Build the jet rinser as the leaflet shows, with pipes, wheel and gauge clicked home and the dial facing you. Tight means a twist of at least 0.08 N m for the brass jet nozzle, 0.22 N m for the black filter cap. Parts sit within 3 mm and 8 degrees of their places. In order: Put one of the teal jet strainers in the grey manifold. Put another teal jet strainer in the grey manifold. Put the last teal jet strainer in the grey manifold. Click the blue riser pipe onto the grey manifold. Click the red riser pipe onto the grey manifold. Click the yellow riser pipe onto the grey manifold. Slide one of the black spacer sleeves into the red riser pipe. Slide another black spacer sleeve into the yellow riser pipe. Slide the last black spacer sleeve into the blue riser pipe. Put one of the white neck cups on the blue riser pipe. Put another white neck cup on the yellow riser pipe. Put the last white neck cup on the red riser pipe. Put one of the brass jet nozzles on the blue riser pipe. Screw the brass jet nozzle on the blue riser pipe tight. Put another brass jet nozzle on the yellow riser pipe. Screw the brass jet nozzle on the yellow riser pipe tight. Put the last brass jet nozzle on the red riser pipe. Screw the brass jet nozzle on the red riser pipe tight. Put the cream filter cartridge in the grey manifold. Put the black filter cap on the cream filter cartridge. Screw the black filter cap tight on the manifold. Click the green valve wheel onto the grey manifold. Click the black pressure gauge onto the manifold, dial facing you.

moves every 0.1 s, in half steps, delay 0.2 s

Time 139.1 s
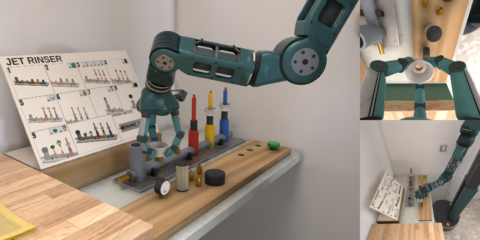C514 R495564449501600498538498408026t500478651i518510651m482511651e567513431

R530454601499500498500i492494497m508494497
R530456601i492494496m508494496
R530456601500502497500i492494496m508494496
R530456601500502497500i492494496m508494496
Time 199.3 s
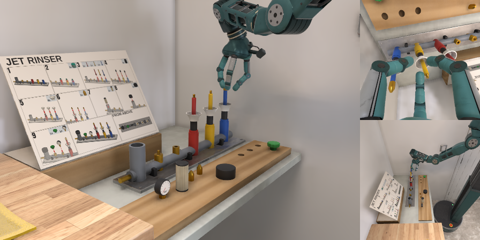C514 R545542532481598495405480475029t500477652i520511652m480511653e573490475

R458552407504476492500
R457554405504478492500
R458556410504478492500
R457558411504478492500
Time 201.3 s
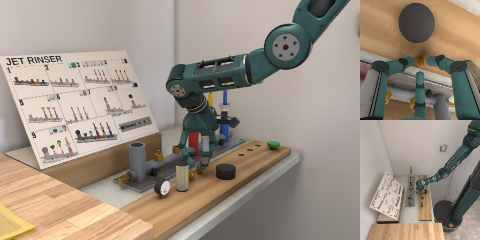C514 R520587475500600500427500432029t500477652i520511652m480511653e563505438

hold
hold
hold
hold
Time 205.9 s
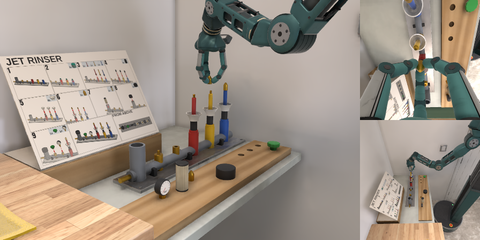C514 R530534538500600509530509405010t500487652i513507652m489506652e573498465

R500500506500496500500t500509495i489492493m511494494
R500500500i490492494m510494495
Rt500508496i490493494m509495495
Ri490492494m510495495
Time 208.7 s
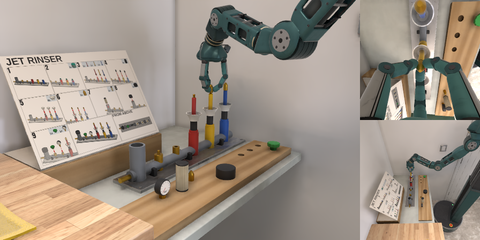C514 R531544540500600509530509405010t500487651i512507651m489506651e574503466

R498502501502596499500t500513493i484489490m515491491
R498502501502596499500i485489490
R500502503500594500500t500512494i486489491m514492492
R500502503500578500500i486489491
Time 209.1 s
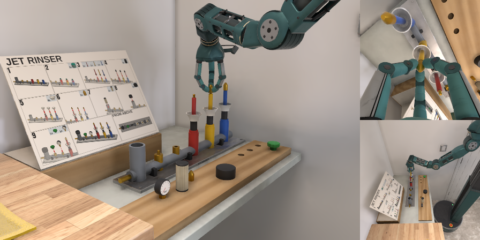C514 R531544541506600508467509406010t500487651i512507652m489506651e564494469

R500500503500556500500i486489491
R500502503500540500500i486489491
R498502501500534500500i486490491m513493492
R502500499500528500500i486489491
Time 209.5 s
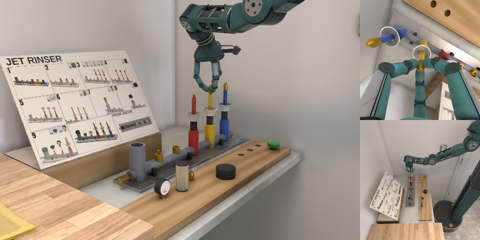C514 R531544541509600505430509429010t500487651i513507652m489506651e557479476

R503500497500518500500i486489491e484442521
Ri486489491
Ri486489491m514492492
Ri486489491
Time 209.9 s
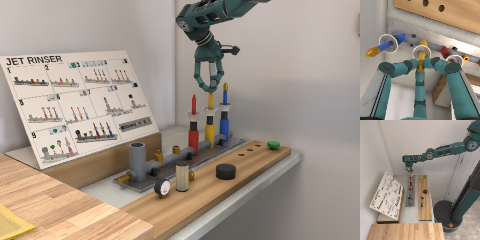C514 R532544541509600503421509440010t500487651i513507652m489506651e553467480

Ri486489491
Rt500508496i490492494m510494495
Rt500502499i497498499m503498499e502508499
R502500499500498500500t500499500i501500500m499500500e503518497
Rt500499500i501501500e505522496
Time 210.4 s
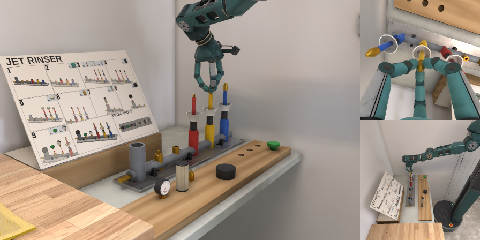C514 R532544541509600503421509440010t500487651i513507652m489507652e553467480

R502502499498494501500t500498500i502501500m499501500
R501502502494484505500t500498500i502501500m498501500
R503500500491474511500t500494500i504503500m495503500
R504498502490470513500m494503500
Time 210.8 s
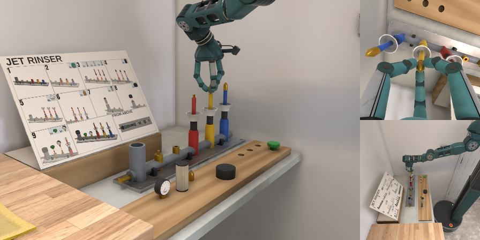C514 R532544541508600503423508437015t500484652i514508652m486508652e556475478

R506500500492468515500t500496500
R503498503492466515500t500498500i502501500
R501500502487450513500
R497500503485428510500
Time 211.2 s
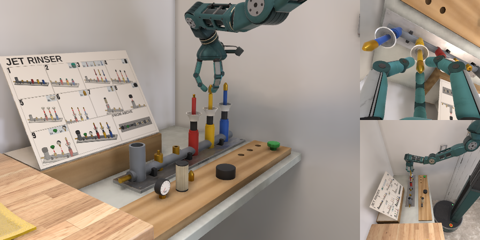C514 R532544541501600498435499424025t500479652i518510652m482511652e561484477

R500502503484414506500
R498500504483408504500
R498500504482408500500
R497500503483410499500
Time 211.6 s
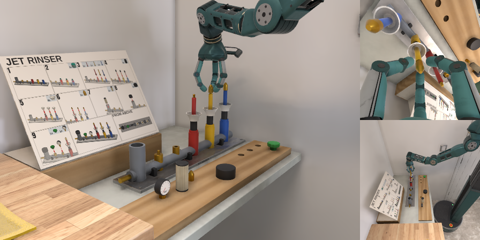C514 R532544541498599485484485403027t500478652i519511652m480511652e567487478

R498500501489434499500
R498500501494468500500
hold
hold
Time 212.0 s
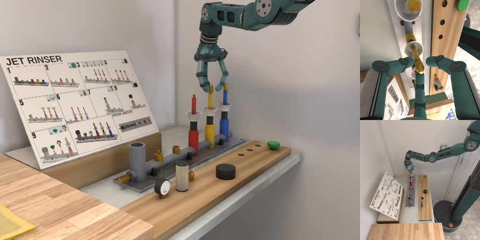C514 R532544541509597477533475409027t500478652i519511652m480511652e567482482

R502500499
R502500499500502500500t500504500i497498500m504498500
hold
R500500500500502500500m504498500
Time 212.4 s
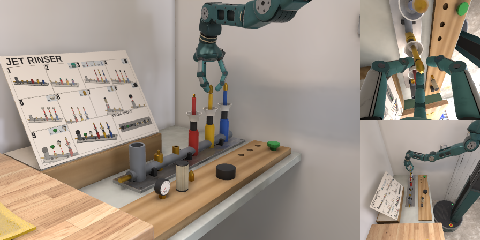C514 R532544541510597476536474410027t500478652i519511652m480511652e567481483

R500500500500502500500t500504500i497498500m504498500
R500500500500502500500i497498500m504498500
R500500500500502500500t500503500i497498500
R500500500500510500500t500505498i493496497m507496496
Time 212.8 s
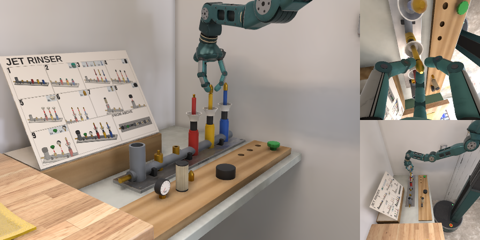C514 R532544541509597476534474410017t500484652i515509652m485509652e567481482

R503500500500546500500t500515492i481489488m520488487
R506500500500586500500
R506498500500610500500t500515492i483490488m519489487
R507498499500618500500t500517490i480488486m522487484
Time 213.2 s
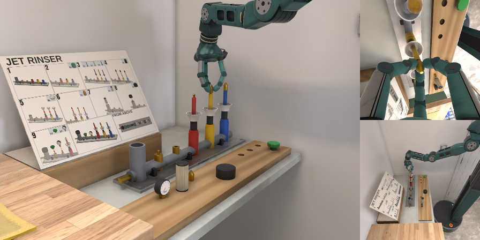C514 R532544541506597475523474406011t500486652i512507651m488507652e567481482

R506498498500622500500t500520488i477486482m526485480
R506498498500622500500t500523486i473485479m529483477
R506498498499622498500t500526483i469482473m533481471
R505496496499620498500t500528481i467481470m535479467
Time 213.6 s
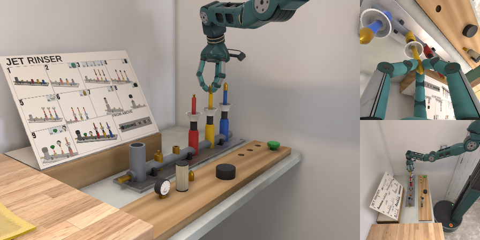C514 R532544541484597480440474425010t500487651i511506650m488507651e566479483

R502496496500620500500
R502496496498620501500
R502496496498622501500
R502496496498622501500
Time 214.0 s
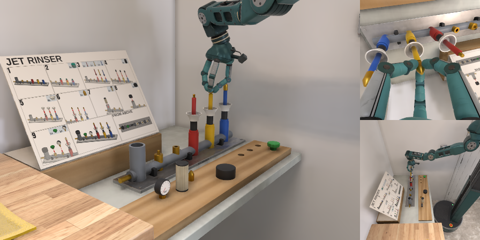C514 R532544540475597499403475495009t500488650i511506650m488507651e565475485

R500496497501622502500
R500496497501622502500
R500496497500622503500i466481469m536479466
R499496498500622503500
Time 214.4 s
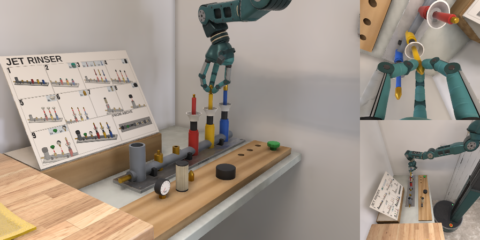C514 R532544540483597519433474569009t500488650i511506650m488507651e565473486

R499496498500622503500
R497496500500622503500
R498496501500622503500
R498496501500622503500
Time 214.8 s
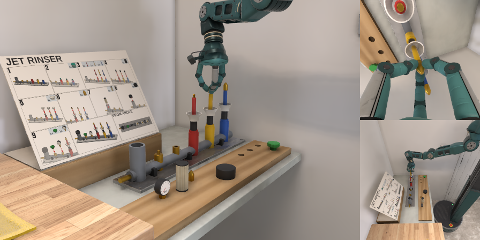C514 R532544540500596526498474596009t500488650i511506650m488507651e565474486

R498496501501624502500
R500496503501614502500
R500496500501576502500
hold
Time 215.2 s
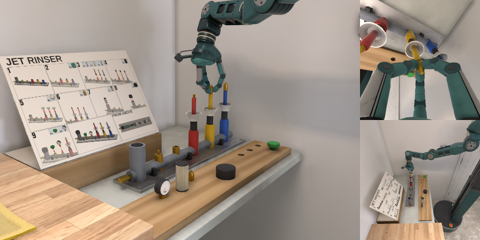C514 R531544540522596515577474558009t500487650i511506650m489507651e567477485

hold
hold
Rt500515492i481489487m520488486
R502496499t500499500i499500500m501500500
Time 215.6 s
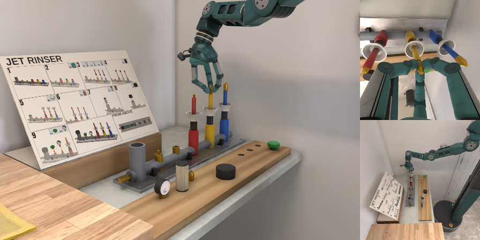C514 R531544540524597510589474539009t500487650i511506650m489507651e567478485

R502496499501498502500i501500500m499500500
R502498499501490502500t500499500i501501500m499501500
R502500496501452502500t500499499i501500499m499501499
R503500497500410500500t500499499i501501499m498501499
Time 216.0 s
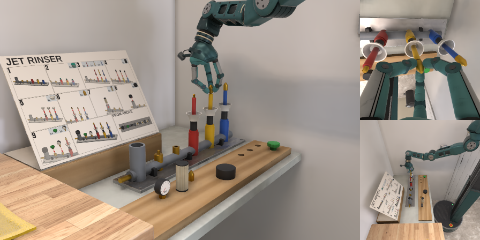C514 R532544540524597511588474541014t500484651i514508651m487507652e567478485

R503500497500386500500t500495500i504502500m494503500
R502498499500380500500t500493501i505503501m494503501
R503500497500378500500
R503498497500380500500t500498501m497502501
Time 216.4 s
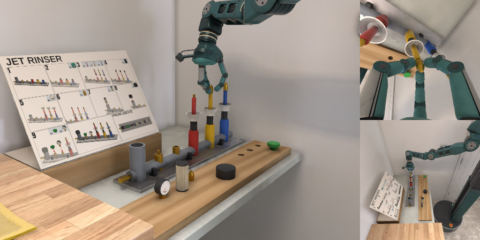C514 R532544540511596524540474588023t500479651i517510651m483510651e566475486

R503500497498380501500t500500501
R503500500498380501500
R503500503500378500500
R503498503500378500500
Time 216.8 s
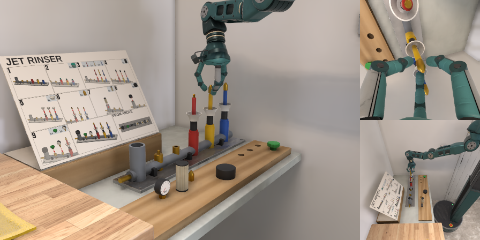C514 R532544540489596524461474588029t500477652i519511652m480511652e566473486

R501498502500378500500
R500498503502378499500
R500502503502378499500
R498500504500380500500
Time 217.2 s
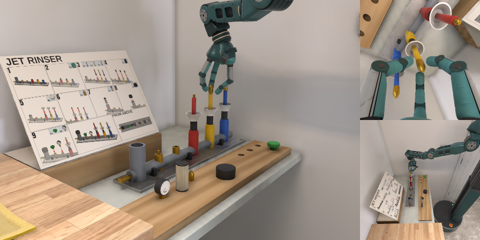C514 R532544541475596507408474528029t500477652i519511652m480511652e565474486

R498500504500380500500
R498500504502378499500
R497502503502378499500
R496500501500378500500
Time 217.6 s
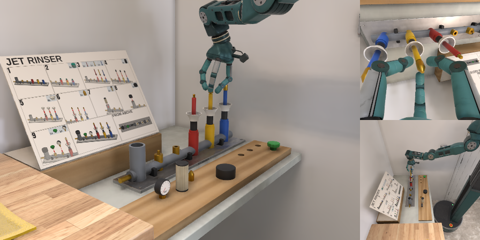C514 R532544541478596486418474449029t500477652i519511652m480511652e565477484

R496500501500378500500
R496500501500380500500
R497500500501380502500
R497500500501388502500
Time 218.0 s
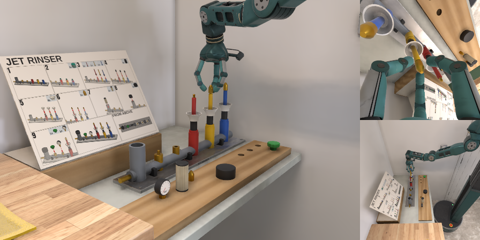C514 R532544541496596474484473405029t500477652i520511652m480511652e566479483

R498500501501426502500
hold
R501500502500496500500
hold
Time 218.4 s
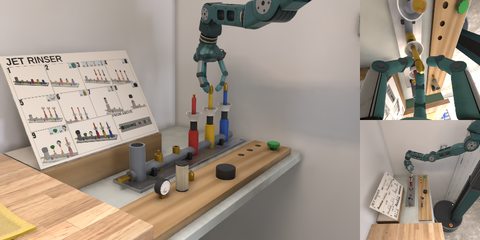C514 R532544541509597476536474410029t500477652i520511652m480511652e567481483

hold
Rt500503500i498499500m502499500
Rt500505500i497498500m504498500
R502500499500502500500t500505500
Rt500505500i496498500m504498500
R500500500500502500500t500505500i496498500m504498500
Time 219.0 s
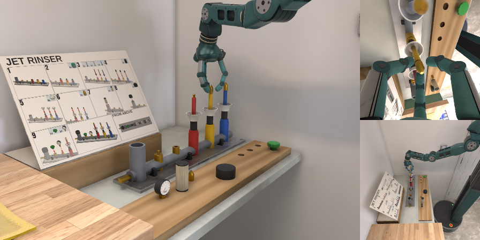C514 R532544541509597476535474410023t500481652i518510652m482510652e567481483

R500500500500502500500m504498500
Rt500501500i499500500m501500500
R502500499500510500500t500509495i489494494m512493493
R502500499500546500500t500513493i485491491m516491490
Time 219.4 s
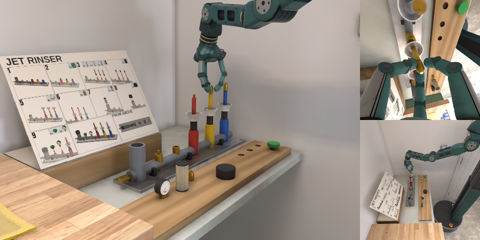C514 R532544541509597476534474410015t500485653i514508652m485508653e567481483

R504500499500586500500t500511494i488493493m514492492
R504498499499610498500t500513493i486492491m516491490
R506498498499618498500t500515491i483490488m520489487
R506498498500622500500t500518489i479488485m523486483
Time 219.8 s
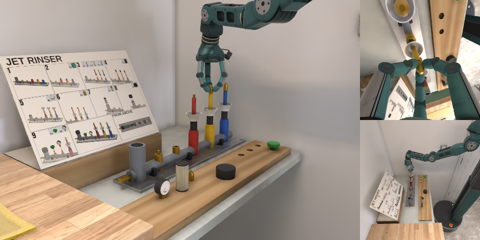C514 R532544541499597474496474403011t500487651i512507651m487508651e567480483

R505498496500622500500t500521487i476486482m527484480
R505498496500620500500t500525484i471483476m531482474
R502498496500620500500t500527482i468482472m534480470
R502496496500622500500
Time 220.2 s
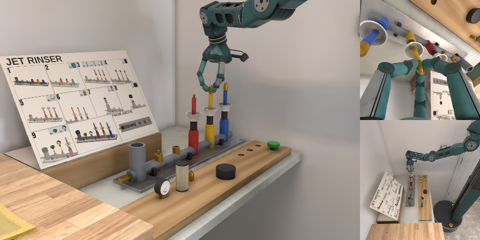C514 R532544541480596483425474439010t500488651i511506650m487507651e566478484

R502496496500622500500
R500496497500622500500i469482473
R500496497498620501500
R500496497498622501500
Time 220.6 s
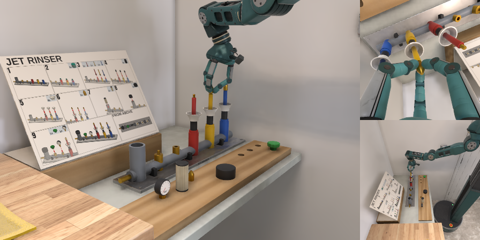C514 R532544540475597505405474516009t500489650i511506650m487507651e565475485

R499496498498622501500
R499496498500622503500
R500496500501622502500
R500496500501622502500
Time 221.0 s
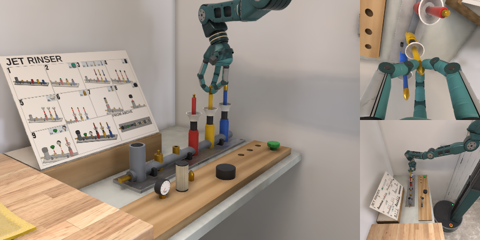C514 R532544540487597522449475582009t500489650i511506650m487507651e565473486

R498496501500622503500t500525483
R500496503500622503500
R500496503501622502500
R500496503501624502500
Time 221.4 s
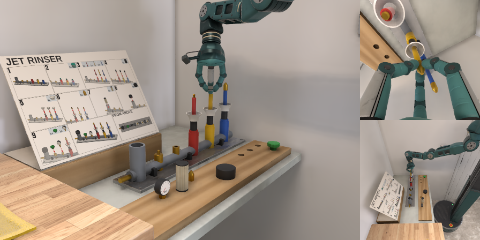C514 R531545540506597526518474595009t500489650i511506650m487507651e566474486

R501496502501616502500
R503496500501576502500
R503496500501532502500
R503496497
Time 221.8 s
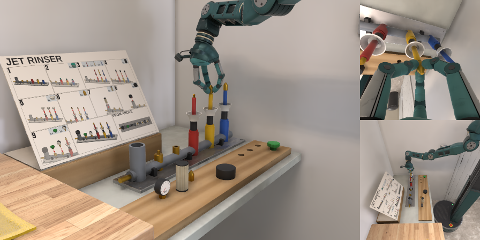C514 R531545540524597511586474544009t500488650i511506650m487507651e567477485

hold
hold
Rt500519488i475486481m527484479
R503496497501498502500t500507497i491495495m510494495
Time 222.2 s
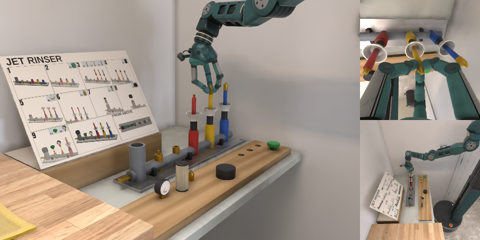C514 R531545541524597510589474538009t500488650i511506650m487507651e567478485

Rt500499500i501500500m499500500
R503496497502490499500t500499500
R505498496502452499500t500499499i501500499m499501499
R505500496500410500500t500499499i500500499m498501500
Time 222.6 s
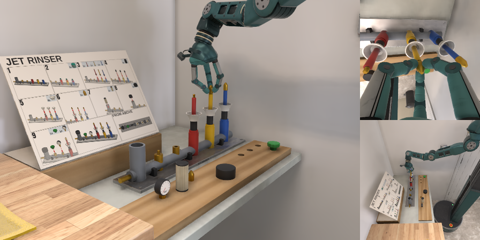C514 R531544540524597511588474541014t500486651i513508651m486508652e567478485

R506500498501386502500t500496499i503502499m496503500
R504500499500380500500t500494501i504503501m495503501
R506500498500378500500t500493501i505503501
R503498497498380501500t500496502
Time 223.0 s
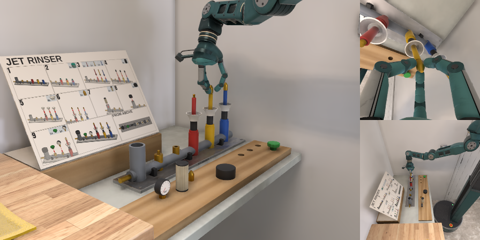C514 R532544540511596524540473588021t500481651i516509651m483510651e567476485

R503500500498378501500i502501501
R501498502500378500500m499501501
R503500500502378499500
R503500500502380499500
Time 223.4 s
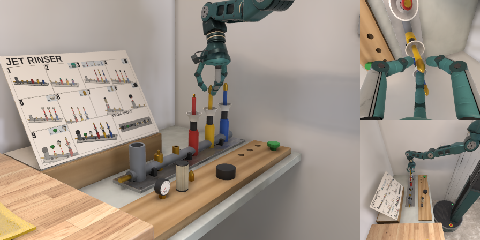C514 R532544540491597525470474592028t500477653i520511652m481511652e566473486

R501500502499380498500
R500500503499378498500
R500500506500378500500
R498500504500380500500
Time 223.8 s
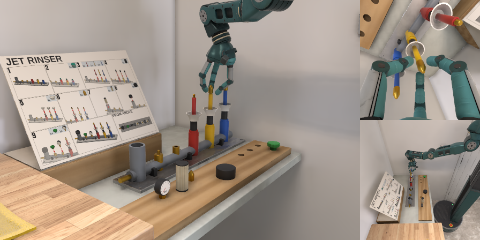C514 R532544540475597507408474528029t500477653i520512652m480511653e565473486

R498498504500378500500
R498500501502378499500
R497500503503380500500
R496500501500380500500
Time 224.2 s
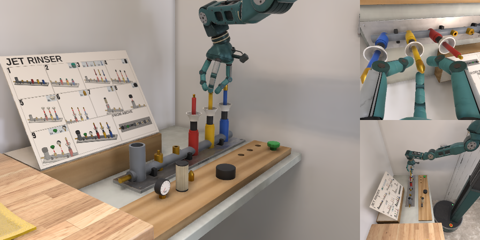C514 R532544541478596486418474449029t500477653i520512652m480511653e565477484

R496500501500378500500
R496500501500380500500
R496502501501378502500
R496500501501386502500
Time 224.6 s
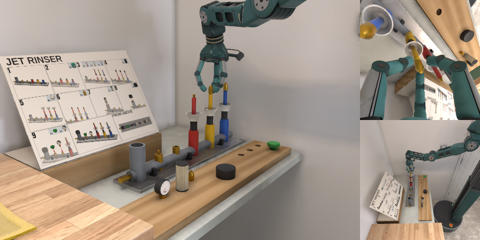C514 R532544541493596475474474407029t500477653i520512652m480511653e566479483

R498500501501426502500
R501498502500470500500
hold
hold
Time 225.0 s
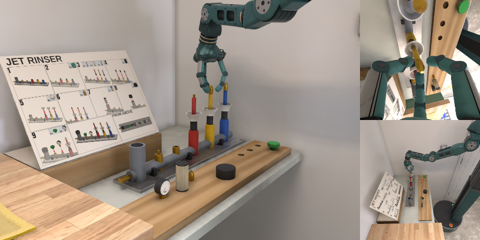C514 R532544541510597476536474410029t500477653i520512652m480511653e567481483

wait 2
Rt500505500i496498500m505497500
hold
R500500500500502500500t500506500i496498500m505497500
Rt500505500i496498500m505497500
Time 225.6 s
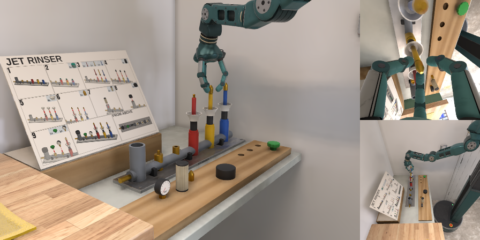C514 R532544541510597476536474410025t500480653i518511652m482510653e567481483

R500500500500502500500i496498500
R500500500500502500500t500506497i493496497m507496496
Rt500515492i483490489m519489488
R500500500500510500500t500513493i485492491m517490489
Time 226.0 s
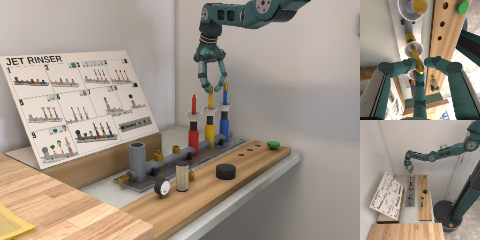C514 R532544541509597476534474410015t500485653i514508652m486508653e567480483

R503498500500546500500t500513493i486492491m517490489
R504498499500586500500t500513493i485492491m518490489
R506498500500612500500t500514493
R506498498500618500500t500515492i484491490m520488487
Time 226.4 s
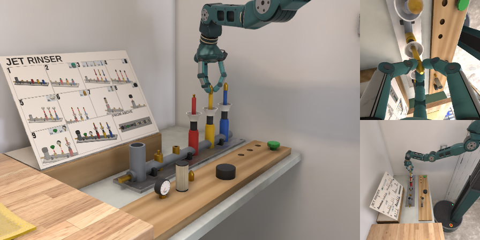C514 R532544541504596474515474405011t500486652i512507651m488507652e567481483

R506498498499620498500t500517490i481489487m522487484
R506498498499622498500t500519489i479488485m525486482
R505498496499622498500t500520488i478487484m526485480
R505498496500620500500t500520488i477487483m527484479
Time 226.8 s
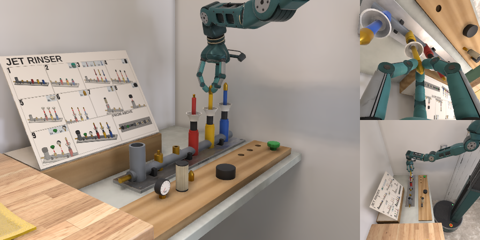C514 R532544541484596479440473425010t500487651i511507651m488507652e566478484

R502496496500622500500t500521488i476486483
R502496496500622500500t500521487i476486482m528484478
R502498496500622500500i475486481
R502498496498620501500m528483478
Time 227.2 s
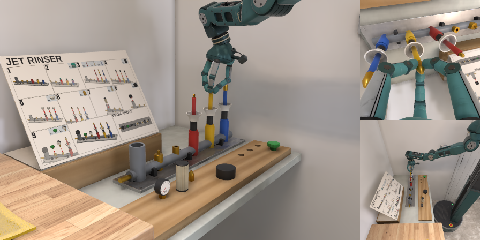C514 R532545540474597496405474485010t500487651i511507651m488507652e565476484

R500496497498620501500
R500496497498622501500t500522487i474485481m529483477
R499496498498622501500
R499498498500622503500
